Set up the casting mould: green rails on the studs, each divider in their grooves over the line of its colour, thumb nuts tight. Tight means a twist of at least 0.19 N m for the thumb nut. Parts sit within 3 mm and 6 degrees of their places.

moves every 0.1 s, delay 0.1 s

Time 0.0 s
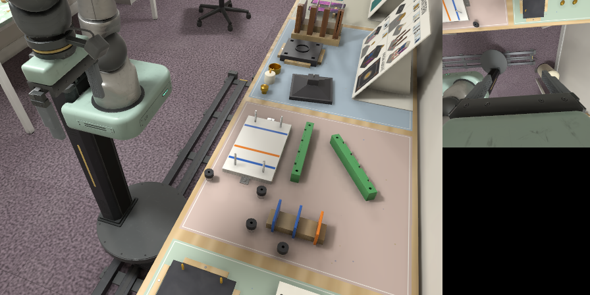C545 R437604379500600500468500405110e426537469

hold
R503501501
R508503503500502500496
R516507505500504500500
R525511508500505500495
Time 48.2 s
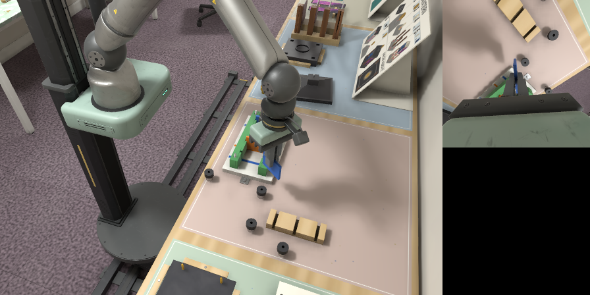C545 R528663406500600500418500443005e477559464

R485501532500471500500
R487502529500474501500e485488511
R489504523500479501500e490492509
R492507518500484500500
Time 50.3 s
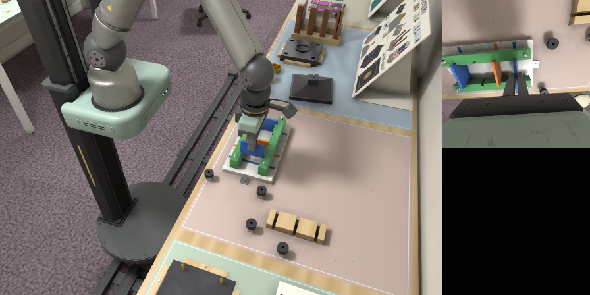C545 R519672425500600501466500406005e468552469

R500506500
R500506500
R500506500
R500505500
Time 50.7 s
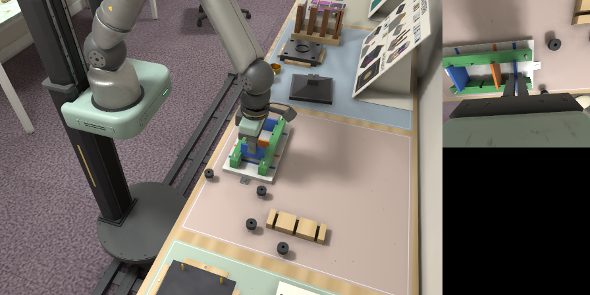C545 R519674425500600500466500406005e470553468

R500505500
R500505500
R500505500
R500505500
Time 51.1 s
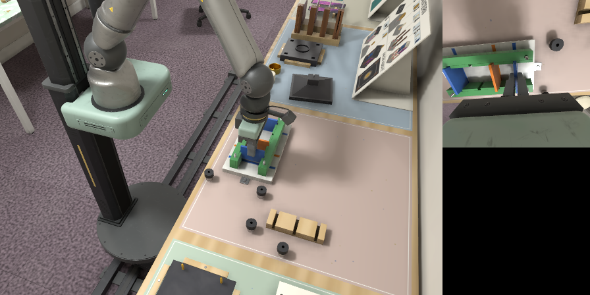C545 R519677425500600500466500406005e471554468

R500506500
R500506500
R500505500
R500504500
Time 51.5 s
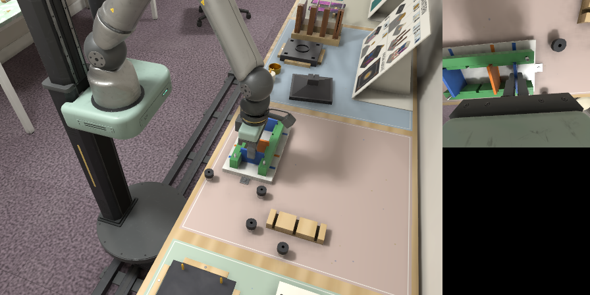C545 R519678425500600501466500406005e472555467

hold
R500500500
hold
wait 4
R500500500499500500519
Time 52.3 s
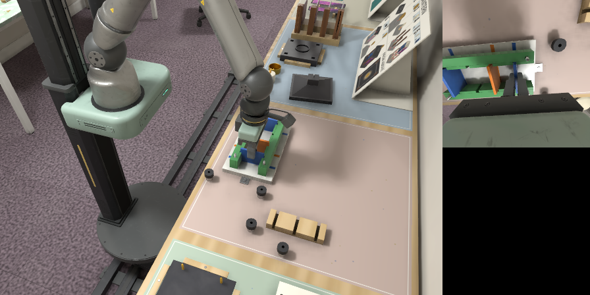C545 R519678425500600501466500406005e472555467

hold
R500500500500500500500
hold
hold
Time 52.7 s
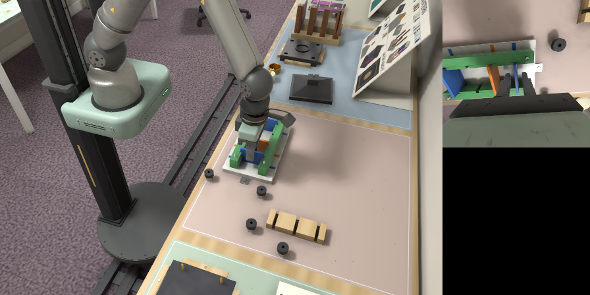C545 R519678425500600500466500406024e472555467

R500497500
R500494500
R500490500
R501488498
